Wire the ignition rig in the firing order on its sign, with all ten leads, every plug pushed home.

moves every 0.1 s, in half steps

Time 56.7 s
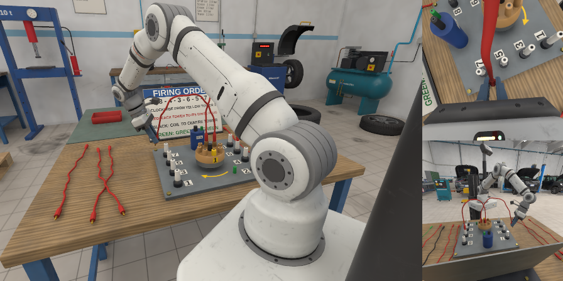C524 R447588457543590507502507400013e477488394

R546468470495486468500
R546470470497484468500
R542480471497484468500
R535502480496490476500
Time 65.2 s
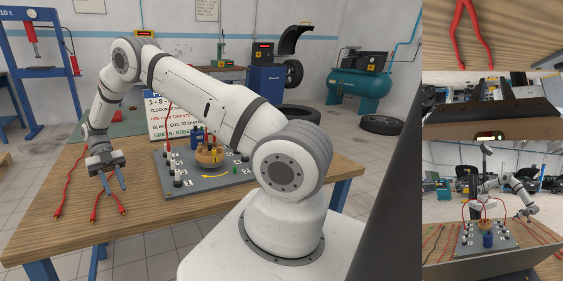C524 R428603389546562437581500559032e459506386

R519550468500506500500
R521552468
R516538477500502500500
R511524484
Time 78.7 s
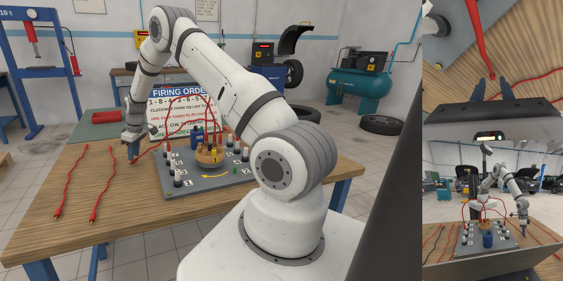C524 R420607455482598506475501403031e479490397

R496536503
R496528501
R496518501
R498510500
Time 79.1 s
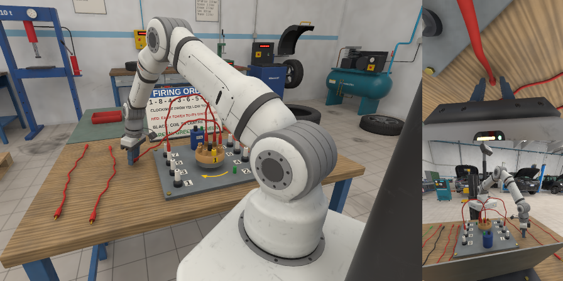C524 R419613455483598505474501403031e476495399

hold
hold
R502498500500500500468
hold
hold
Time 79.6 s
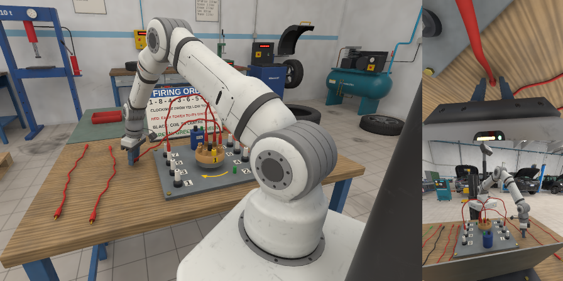C524 R419613455483598505474501403025e476495399

hold
hold
hold
hold
hold
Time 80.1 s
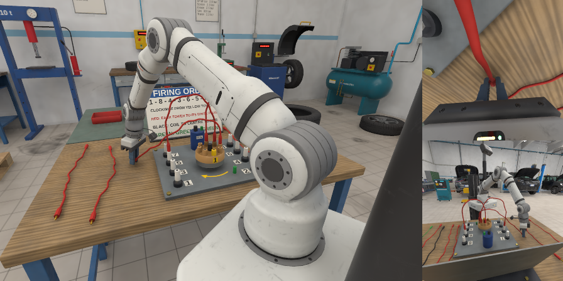C524 R419613455483598505474501403013e476495399

R500482500
R502462500
R508440499500500498500
R514426500497498494500
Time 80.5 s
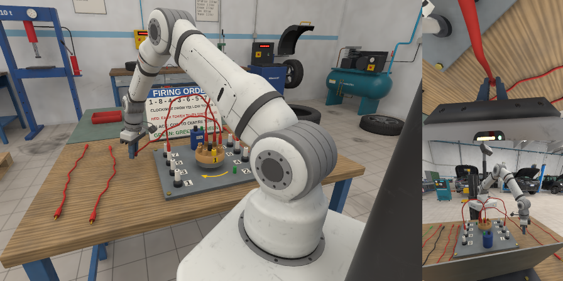C524 R420604455484599505475500403013e478491397

R527414502494498487500
R539406502493498481500
R547404500494498479500
R551406500494498479500
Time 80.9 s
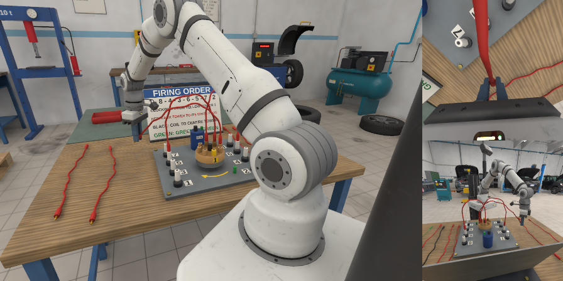C524 R428584455496600500476500403013e483482394

R551408502494498479500
R549406502494498477500
R549406502494498475500
R549412502495498472500
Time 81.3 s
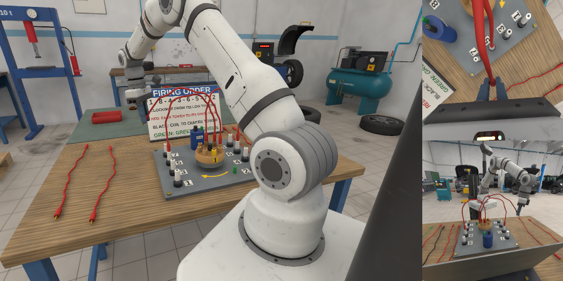C524 R439564455513599496477499403013e487476391

R546444510495498470500
R538482518492498467500
R529528526492498465500
R523556531492498463500
